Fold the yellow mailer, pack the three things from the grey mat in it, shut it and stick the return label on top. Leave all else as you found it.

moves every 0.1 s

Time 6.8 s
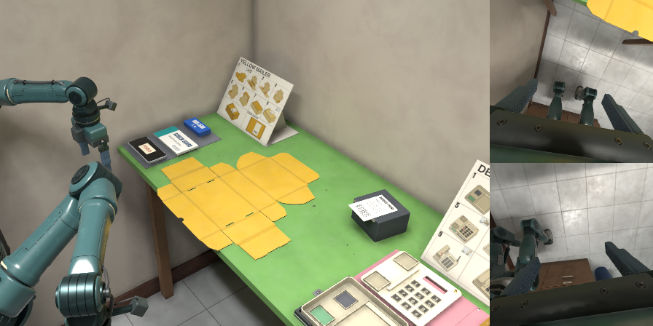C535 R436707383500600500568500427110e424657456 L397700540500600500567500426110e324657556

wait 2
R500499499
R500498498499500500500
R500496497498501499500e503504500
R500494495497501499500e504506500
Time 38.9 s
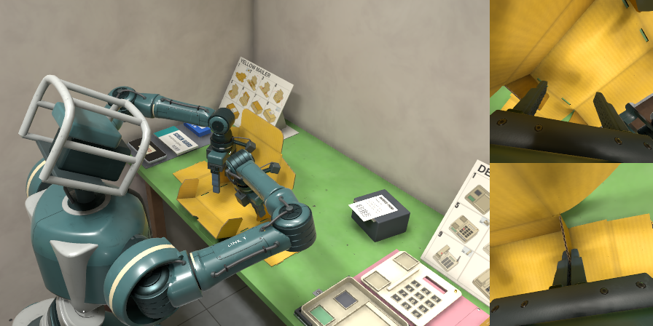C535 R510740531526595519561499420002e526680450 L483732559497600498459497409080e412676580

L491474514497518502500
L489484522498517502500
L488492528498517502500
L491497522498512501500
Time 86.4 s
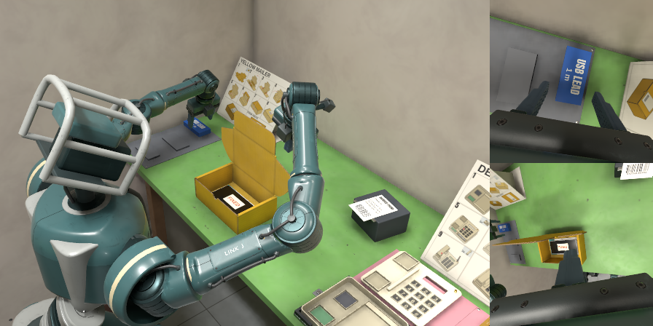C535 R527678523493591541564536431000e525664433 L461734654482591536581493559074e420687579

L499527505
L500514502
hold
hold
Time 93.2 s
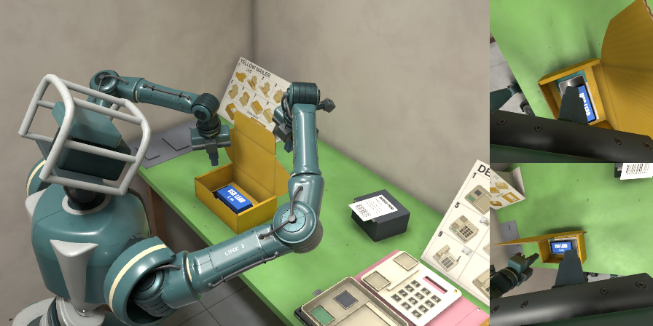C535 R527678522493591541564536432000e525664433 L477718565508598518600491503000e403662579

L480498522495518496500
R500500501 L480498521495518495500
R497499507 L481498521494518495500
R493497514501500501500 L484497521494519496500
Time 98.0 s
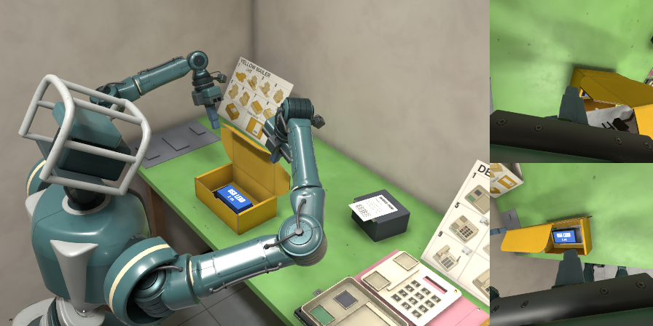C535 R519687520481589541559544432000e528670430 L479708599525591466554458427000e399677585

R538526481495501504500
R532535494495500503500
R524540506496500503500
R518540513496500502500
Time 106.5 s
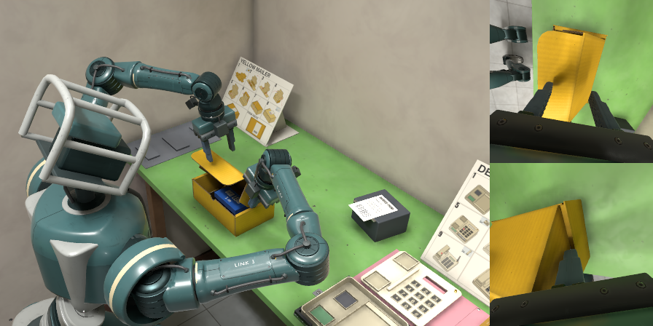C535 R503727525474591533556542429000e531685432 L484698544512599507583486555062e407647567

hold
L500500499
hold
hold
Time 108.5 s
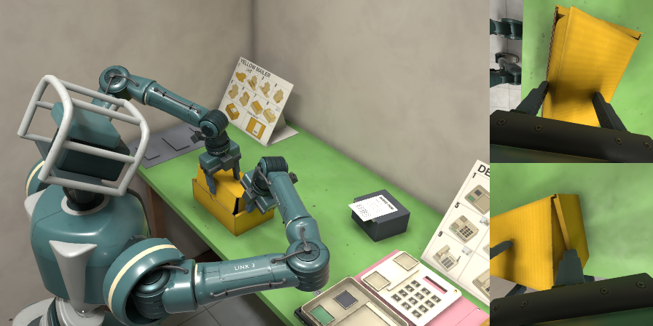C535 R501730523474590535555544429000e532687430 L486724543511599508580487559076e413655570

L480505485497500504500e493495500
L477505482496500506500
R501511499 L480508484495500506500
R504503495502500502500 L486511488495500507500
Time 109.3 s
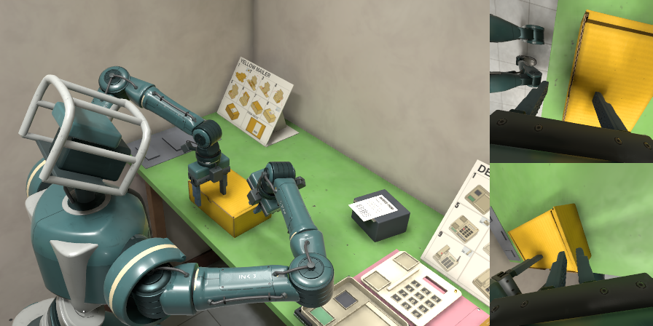C535 R505724520475585547543553427022e532688420 L475730536500600500580500559076e412656572

R512478496505519499500 L500484503499500501460
R513480496505518499500 L501482516499500500460
R514482496505518499500 L500487531500500500460
R516485497505519498500 L500491539500500500467
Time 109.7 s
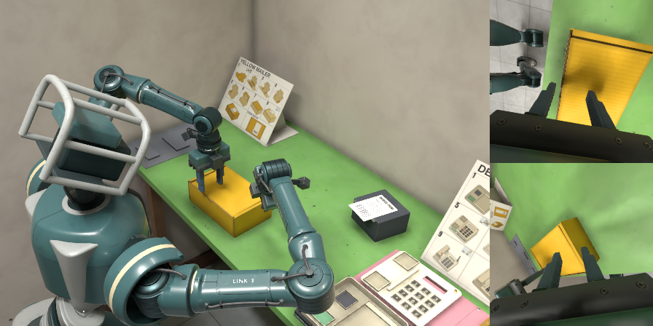C535 R511715518491581558524558422034e531684413 L476723544499600499581501559048e408656573

R518488498505519498500 L500492540e487503507
R520492498505518499500 L501492540
R523495498505518499500 L501492539
R525499499504518499500e498495493 L501493538
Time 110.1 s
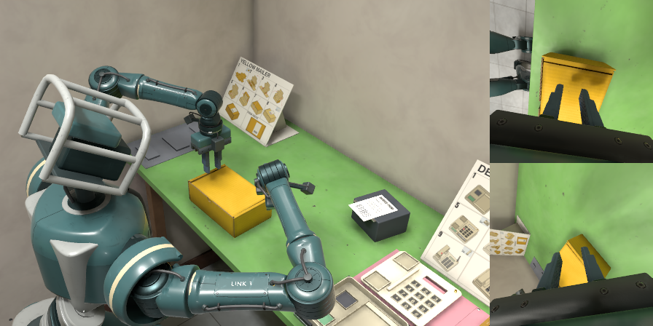C535 R520712518510577564504564423034e530682409 L476720561499600499581501559028e403658576

R526502500504518499500e499498495 L500493537
R527503499505519499500e499500497 L500493534
R527504499505519499500e500502499 L500494528
R527503499505519498500 L500496517
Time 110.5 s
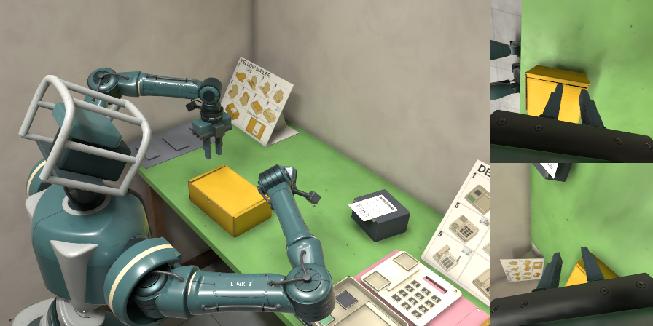C535 R531713517528572563485569429034e530682408 L477717574499600499581501559028e402660578

R527504499505518498500
R527504498505518498500
R527504498505518499500
R527504498505519499500
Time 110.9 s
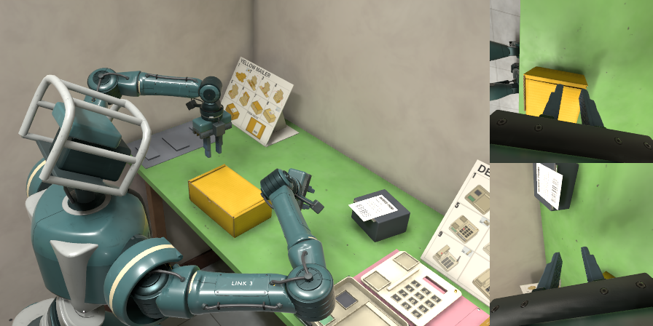C535 R543715517546567559468574441034e530683409 L477717574499600499581501559028e402660578

R527504498504519499500
R526503498504518498500
R527503498505518498500
R526504497505519498500
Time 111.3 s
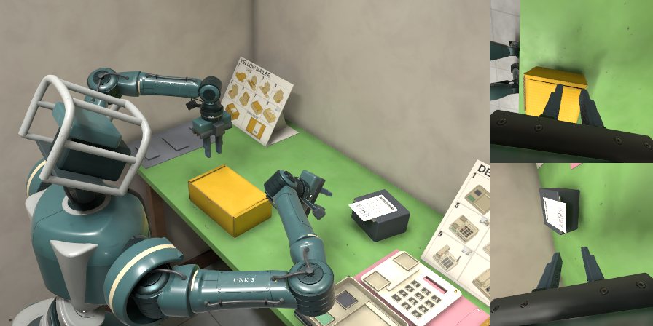C535 R554716516562562548456579456034e531685413 L477717574499600499581501559028e402660578

R525505497505519499500
R523507497505518499500
R522510498504517499500
R521519500503512499500
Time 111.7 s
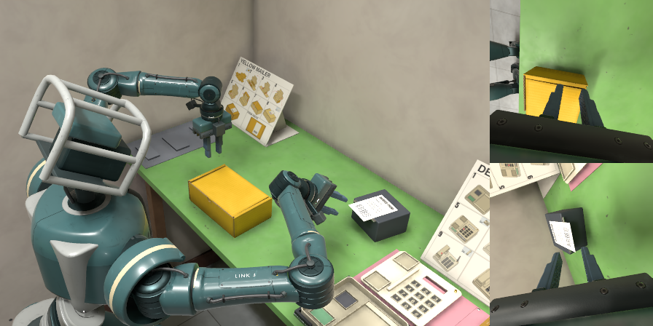C535 R564720515574558535448581474034e532687419 L477717574499600499581501559028e402660578

R520526502501506499500
R513519502e501506504
R504507501e500500501
Re500499498
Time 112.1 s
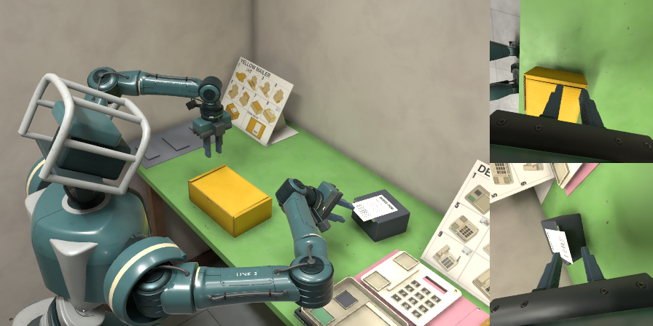C535 R568726516575557533448582476034e532689422 L477717574499600499581501559028e402660578

hold
hold
R512506509
R523510518
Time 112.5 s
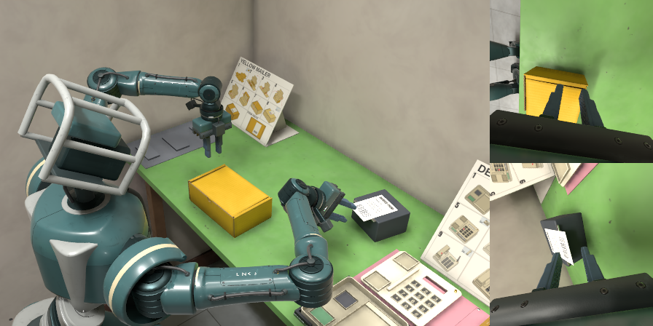C535 R571728518575557533448582476034e532690423 L477717574499600499581501559028e402660578

R524509518
R519503511
R512500505
hold
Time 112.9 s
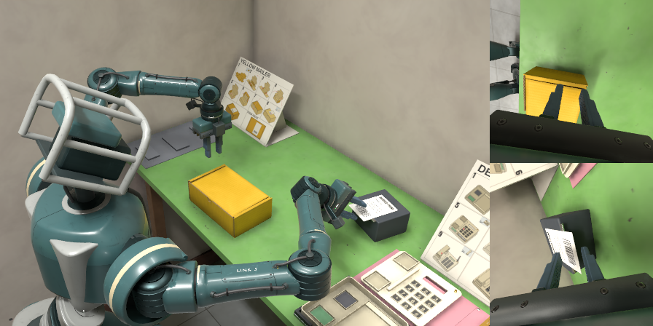C535 R578729522575558533448582475034e532692428 L477717574499600499581501559028e402660578

hold
R499500500501500500466
R500500500
hold
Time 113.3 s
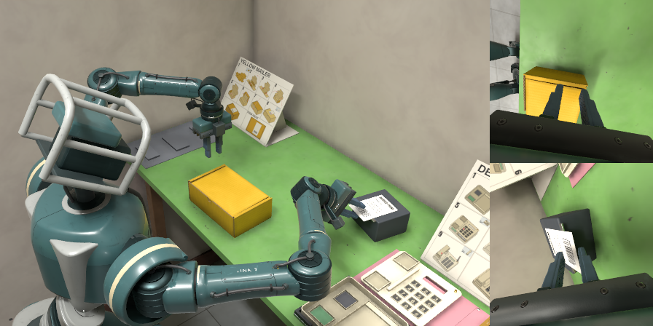C535 R578729522575557534448582476024e532692428 L477717574499600499581501559028e402660578

hold
hold
hold
hold
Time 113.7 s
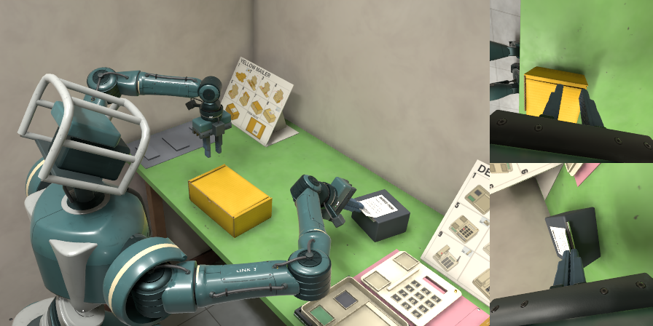C535 R578727523576555534450583477001e532691428 L476716574499600499581501559028e402660578

hold
hold
R498507499498500503500
R498502499
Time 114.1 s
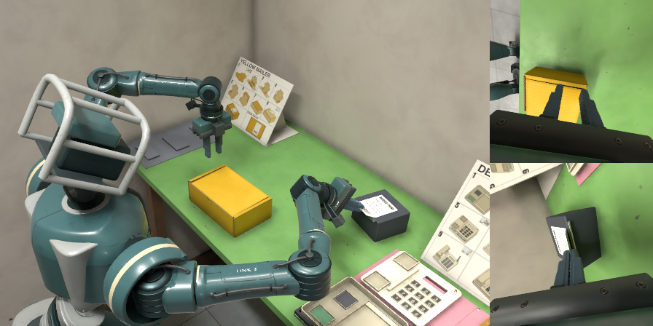C535 R578727523576555535450584477000e532691428 L477717574499600499581501559028e402660578

R495489498
R491474496
R487459495500499501500
R486458497499498501500e497477494
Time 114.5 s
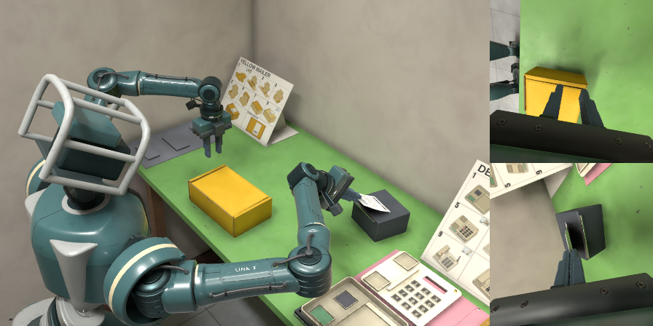C535 R575715521575557535449582476000e532687426 L477717574499600499581501559028e401660578

R477465501499496501500
R466475505500496501500
R457487508500496500500
R454497511500496500500
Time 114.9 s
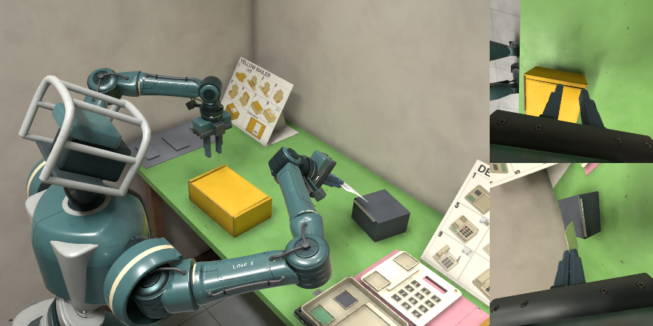C535 R560706523572557539450582472000e531680426 L477717574499600499581501559028e402660578

R453502513500496500500 L500501500
R453502513500496500500
R452502512499496500500
R452502512499496501500
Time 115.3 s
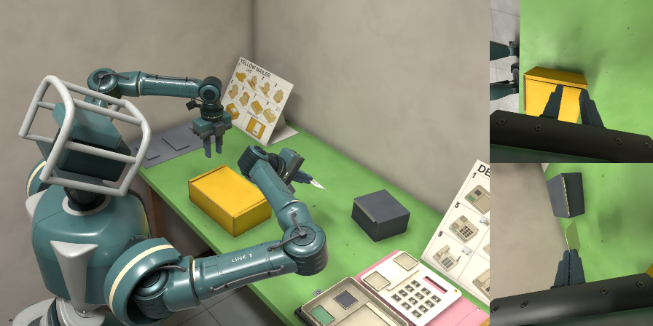C535 R540707528570557543452582469000e530679433 L477717574499600499581501559028e402660578

R452502512500496501500
R452502512500496500500
R452502512500496500500
R452502512500497500500
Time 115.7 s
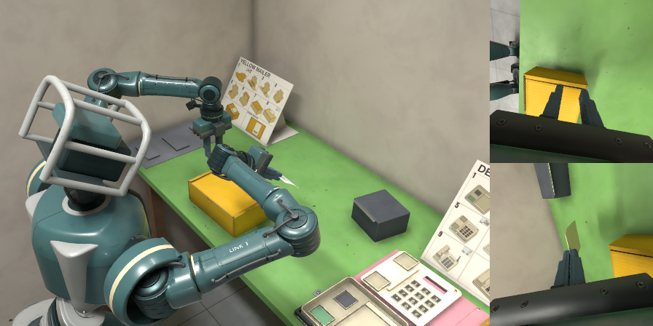C535 R522707533567557546453582467000e527677444 L477717574499600499581501559028e402660578

R452502512500497500500
R452501513500496500500
R453501512500496500500
R454501511500496500500e481492531
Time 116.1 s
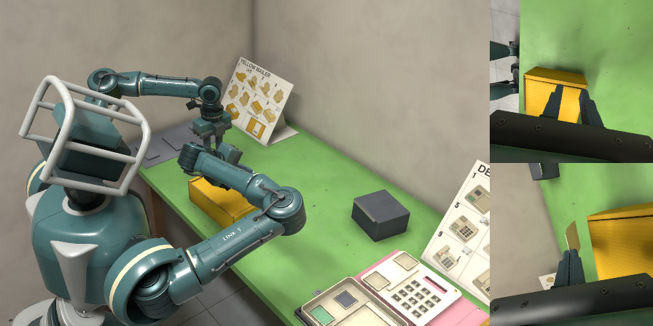C535 R499708538565557550455582464000e521675458 L477717574499600499581501559028e402660578

R457502511500496500500e480489527
R464501509500497501500e479483521
R479501505e486486511
R493500502
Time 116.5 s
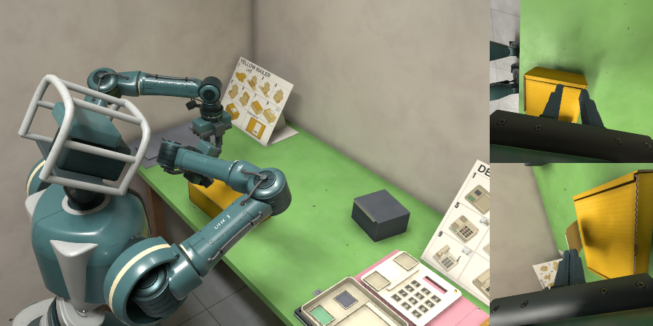C535 R487708541563558552456582463000e513669467 L477717574499600499581501559028e402660578

R500501500
hold
R499502499
R496513497
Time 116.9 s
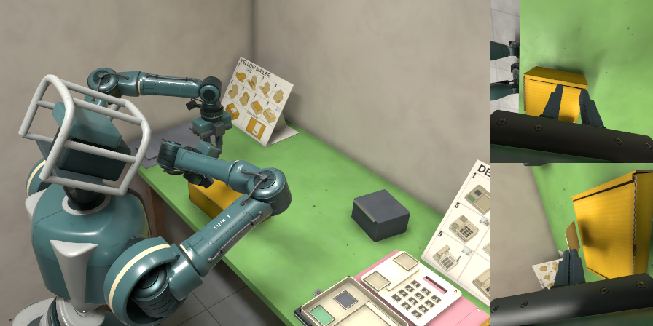C535 R487709541563558552456582463000e513669467 L477717574499600499581501559028e402660578

R493524494500500499500 L502500498
R492524493e497503506 L511501487
R492517493e494494504 L521503475500499500500
R494514493e495495503 L529504466500498500500
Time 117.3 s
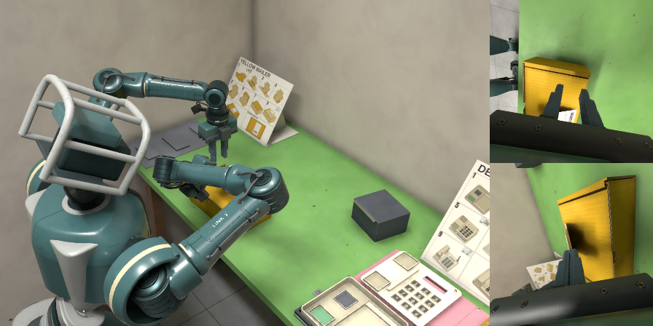C535 R483718538563557552457582463000e512670469 L482718567499600499580501560028e406659576

R494515495 L532505462500498500500
R495516496 L533505460500498500500e537497480
R496517496 L531507461500498500500e535498479
R497517497 L523517469
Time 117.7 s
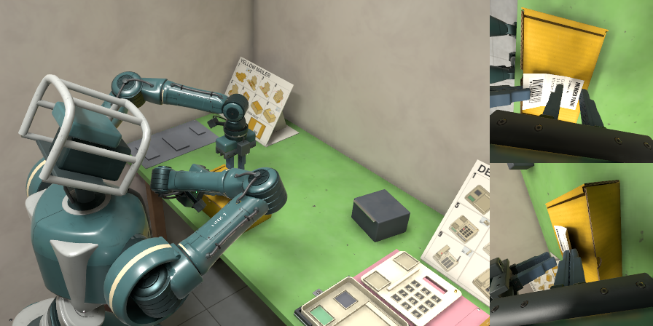C535 R482724536563557553457582463000e511672471 L494720553499600499578501562028e421659568

R497516498 L513527479500499500500
R498510499 L505526491
L502518497
L500513500
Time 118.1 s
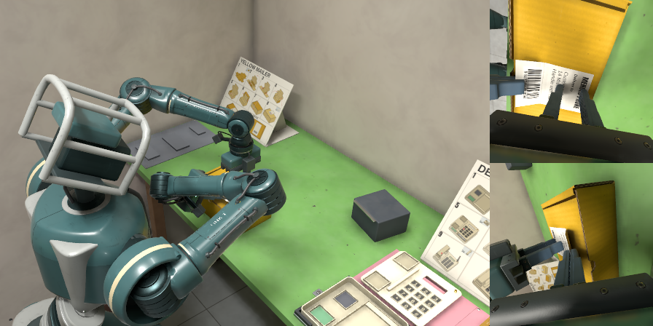C535 R481727536564555553458583464000e510674473 L498729547499600500578501563028e426662567

R498505500498500502510 L500511501
R498504499 L500511501
R496503498
R492497495e495490501 L500511501501500500500
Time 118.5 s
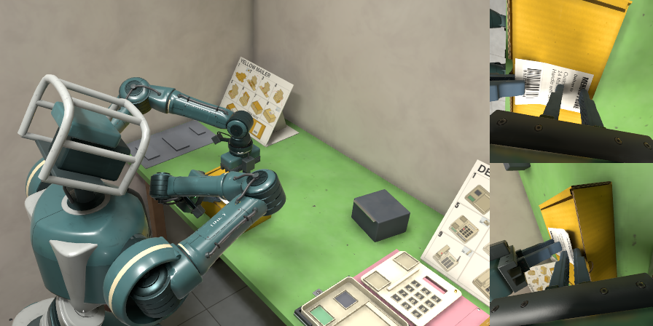C535 R481728536563557553457582463009e510674473 L498729547500600500578500563028e426662567

R488494490498499501521e492481500 L500511501502500498500
R496485485495498503500e502479487 L499511500502501497500
R508480480491496507500e517483470 L499509500502501498500
R519476479488495509500 L499503500501500500500
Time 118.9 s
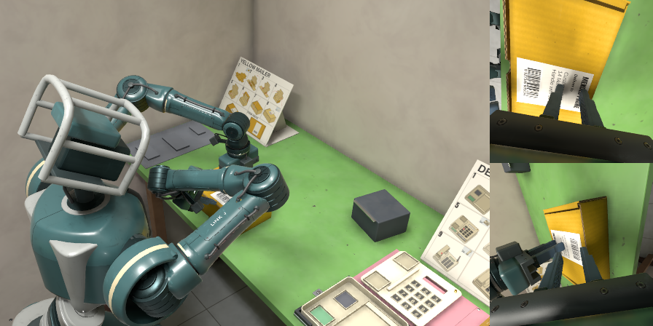C535 R480721528558565550454576454030e512667467 L498729547505600504578494563028e424661567

R526478480487494510500 L497496499499500502519
R529480480486494511500 L490494492497500503500
R530482478486494511500 L484495487496500504500e494494501
R531486477486493510500 L486504489497500503500
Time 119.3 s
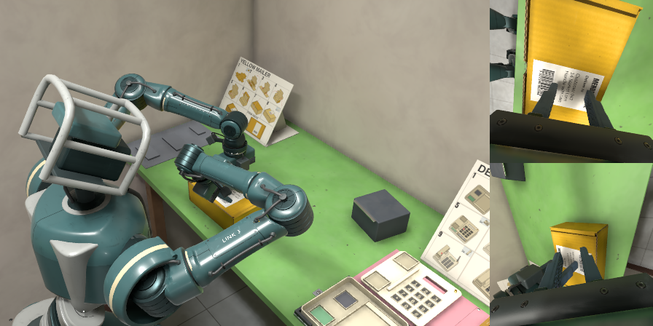C535 R492713519542582539448557436030e522665447 L493728543500600500578500563047e423660567

R532490475486493509500 L493512495
R533493474485494510500 L498512498
R533493474485494510500 L499510499
R532495475486494509500 L499511499502501498500
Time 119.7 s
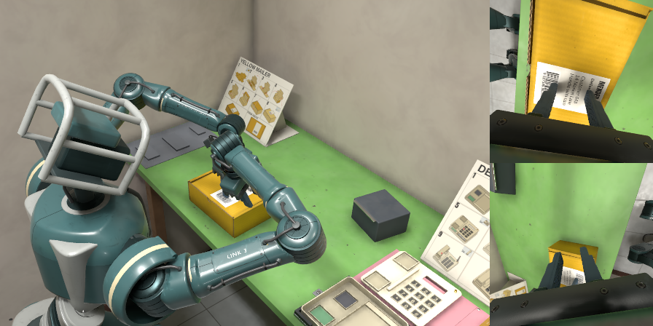C535 R504710510529592526448538423030e527669431 L492729543501600501578499563047e422660568

R529495477488494508500 L499510499505501495500
R518497485492496505500 L499502499
R508499495497499502500 L497495498500500501481
L490493491496500504500
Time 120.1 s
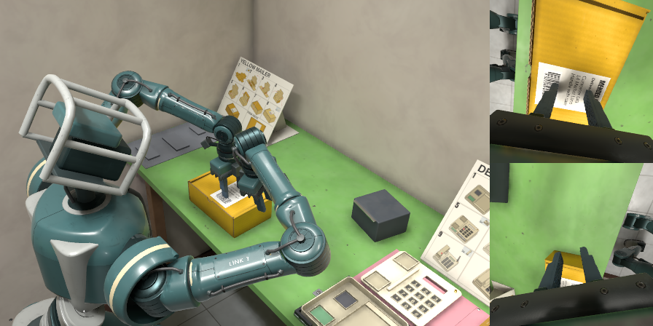C535 R512709503520597516450524417030e528671425 L491728542504600504578495562040e421658568

L484495486495500505500
L486505489496500504500
R500500500 L494513494e501502500
L498513498
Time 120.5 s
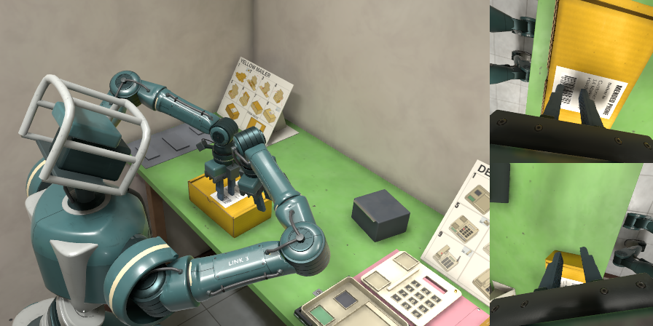C535 R512708503520597516450525417030e528671425 L487730538500600500578500563028e420658569

L500510499500500500500
L500510499503500497500
L500509499505500495500
L500499499
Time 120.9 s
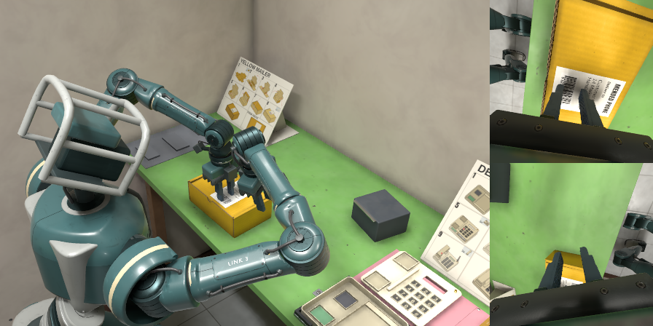C535 R512708503520597516450525417030e528671425 L486730538505600505578493563027e418656568

L498488502500500500523
L488475514499500501500
L476468528498500501500
L469472536498500501500e458495516
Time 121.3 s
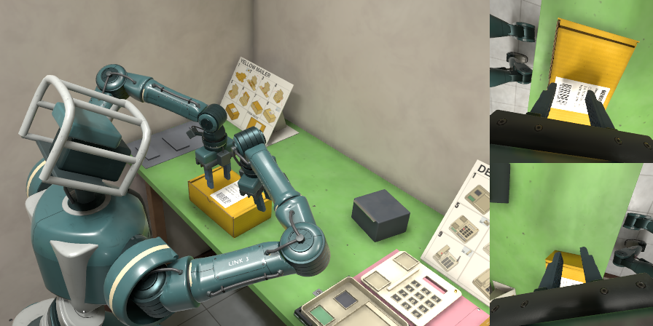C535 R512708503520597516450525417030e528671425 L480720546504600503578495563050e411654571

L467477539499500502500e458497514
L465481540499500502500e458501513
L464485541499500502500e459506512
L464487541499500502500e462508510
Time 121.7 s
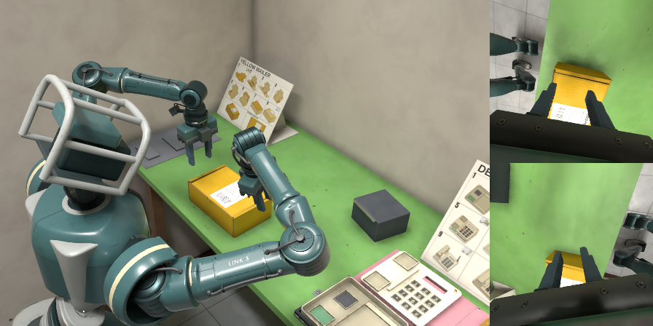C535 R512708503520597516450525417030e528671425 L466712563502600501578498563050e393655577

L465487541499500502500e464509508
L468489537499500502500
L472490532499500502500
L483494520
